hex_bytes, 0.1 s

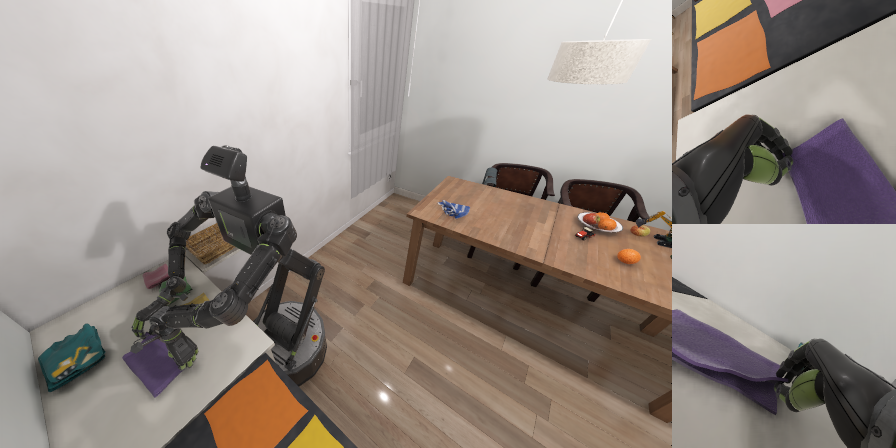R -840 978 602, -17 81 -56, -46 -57 -68, 6, tips 16 39 122, 21 60 124, 4 60 125, -13 60 122, -28 61 110. L -637 980 479, -40 92 6, -79 -38 48, 0, tips 16 -43 122, 21 -57 125, 4 -58 125, -12 -55 121, -28 -58 110. Base. Camera 1774, -2 58 81, 100 4 0

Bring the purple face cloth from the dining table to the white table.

7FF814809800800800A687F87EE8038008008008008008008008008007FD80C80080C8027F58008008009CA7FE82E7FC7FC7D77F97FD7DA80280080080080180E800800800800
